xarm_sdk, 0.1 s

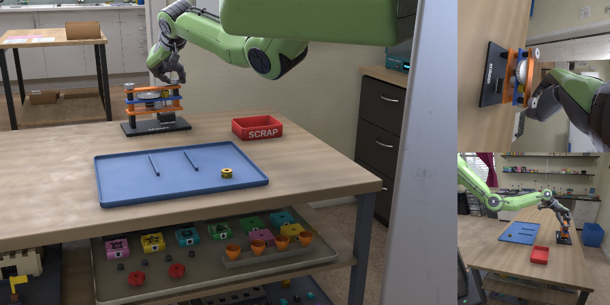R 641 -495 988, 2 -68 -73, 98 15 -12, 15, tips 15 27 124, 15 69 125, 7 44 64, -10 43 58. Base. Camera -135 445 1245, 51 -78 -36, -84 -54 -1
arm.set_servo_cartesian([641.3, -494.8, 987.8, -170.8, 42.2, 105.1])
arm.set_gripper_position(129)
arm.move_thumb(15.5, 27.0, 124.0)
arm.move_index(14.6, 68.7, 125.3)
arm.move_middle(6.9, 44.4, 64.5)
arm.move_ring(-9.9, 42.6, 57.6)
base.move(0.0, 0.0, 0.0)

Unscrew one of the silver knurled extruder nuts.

arm.set_servo_cartesian([641.5, -494.9, 988.3, -170.8, 42.2, 104.8])
arm.set_gripper_position(171)
arm.move_thumb(15.5, 23.8, 124.0)
arm.move_index(14.6, 71.1, 125.4)
arm.move_middle(6.8, 44.5, 64.6)
arm.move_ring(-9.9, 42.0, 57.3)
